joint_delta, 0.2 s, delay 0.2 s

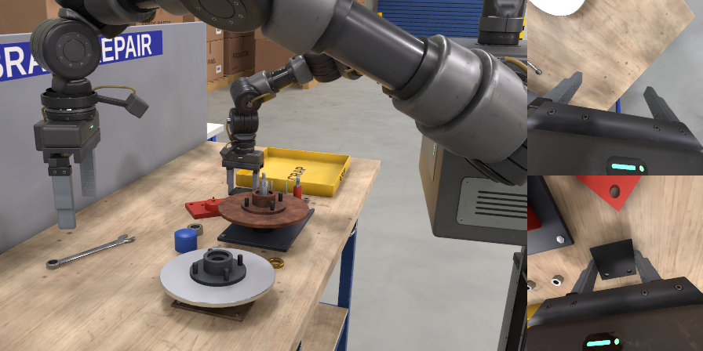R joints 95 42 -130 64 -58 19 -147, 584 -493 14, 0 0 -100, 99 -12 0, 63. L joints 123 23 -131 72 -74 37 149, 620 312 271, 0 0 -100, -27 96 0, 110. Torso joints 733. Base. Camera 234 946 544, 19 -93 -31, -98 -21 3

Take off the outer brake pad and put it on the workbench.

R497499500497502501499511 L500500500501500500500500 B500500500
